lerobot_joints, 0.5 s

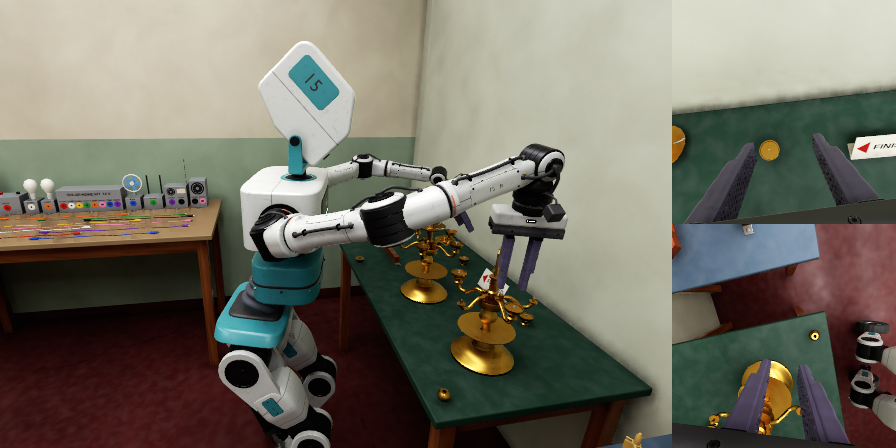R joints 115 35 -97 52 106 -107 -64, 569 -311 356, 0 8 -100, -99 11 1, 32. L joints 99 53 -104 66 78 -56 -145, 688 475 203, 54 16 -82, 29 -96 0, 68. Torso joints 304. Base. Camera 236 -1053 741, -5 94 -34, 100 6 2
{"right_j1.pos": 114.8, "right_j2.pos": 34.7, "right_j3.pos": -97.1, "right_j4.pos": 52.3, "right_j5.pos": 106.4, "right_j6.pos": -106.5, "right_j7.pos": -64.1, "right_grip.pos": 25, "left_j1.pos": 98.7, "left_j2.pos": 52.8, "left_j3.pos": -103.6, "left_j4.pos": 65.7, "left_j5.pos": 78.4, "left_j6.pos": -56.5, "left_j7.pos": -144.6, "left_grip.pos": 53, "t1.pos": 303.6, "forward.pos": 0.0, "left.pos": 0.0, "turn_left.pos": 0.0}

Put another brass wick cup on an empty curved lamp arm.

{"right_j1.pos": 114.9, "right_j2.pos": 34.6, "right_j3.pos": -97.1, "right_j4.pos": 52.2, "right_j5.pos": 106.4, "right_j6.pos": -106.6, "right_j7.pos": -64.1, "right_grip.pos": 25, "left_j1.pos": 88.1, "left_j2.pos": 52.1, "left_j3.pos": -108.3, "left_j4.pos": 61.8, "left_j5.pos": 68.5, "left_j6.pos": -40.6, "left_j7.pos": -131.4, "left_grip.pos": 53, "t1.pos": 302.8, "forward.pos": 0.0, "left.pos": 0.0, "turn_left.pos": 0.0}
